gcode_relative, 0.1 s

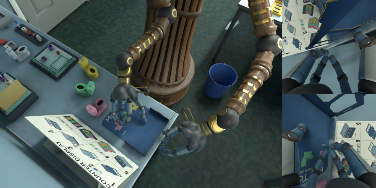R 801 -36 56, 78 25 -58, 52 -78 36, 101, tips 0 -106 180, 15 0 179, 0 15 179, -15 0 179. L 876 176 91, 48 -66 -57, -83 -14 -54, 105, tips 0 110 179, 13 0 179, 0 -15 179, -14 0 179. Camera 1127 120 1007, -46 -12 -88, -29 96 2

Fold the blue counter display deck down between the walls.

T1 G91 G1 X0.0 Y-0.1 Z0.0 A0.0 B0.0 C0.0 S105.0
T2 G91 G1 X-1.9 Y-4.3 Z0.6 A0.0 B0.0 C0.2 S105.2
T2 M100 (index) 1.0 -0.5 0.9
